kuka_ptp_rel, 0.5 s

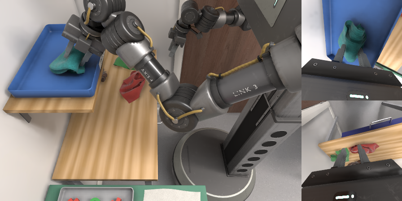R joints -19 17 -19 132 31 -93 -5, 325 -270 936, 31 0 -95, 0 100 0, 36. L joints 39 -5 -29 100 -6 -102 121, 639 52 1169, 61 -4 -79, -79 5 -61, 38. Torso joints 931. Base. Camera 392 516 1557, 3 -61 -79, -100 -2 -2

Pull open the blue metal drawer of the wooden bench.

R: PTP_REL {A1 0.03, A2 0.06, A3 -0.05, A4 0.03, A5 -0.08, A6 -0.05, A7 0.15}
L: PTP_REL {A1 -0.87, A2 0.78, A3 -0.69, A4 7.55, A5 -3.66, A6 -3.41, A7 3.91}
L: GRIP(41.3)
